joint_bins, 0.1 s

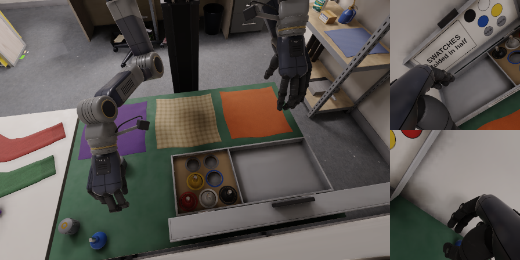R joints -18 33 37 79 0 -55 -24, 654 -235 118, 29 0 -96, 96 1 29, 23, tips 15 28 124, 24 66 125, 6 66 125, -10 40 65, -21 39 59. L joints 44 45 -48 120 30 -109 27, 458 211 254, 0 0 -100, -100 0 0, 96, tips 15 12 123, 21 -106 124, 4 -106 125, -13 -107 122, -28 -104 102. Torso joints 597. Base. Camera 798 -57 638, -53 7 -84, 14 99 -1

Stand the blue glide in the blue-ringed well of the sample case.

137 134 127 119 131 129 120 61 128 128 128 128 128 128 128 128 128 128 128 128 128 128 128 128 128 128 128 128 128 128 255 128 128 128 128 128 128 128 128 128 128 128 128 128 128 128 128 128 128 128
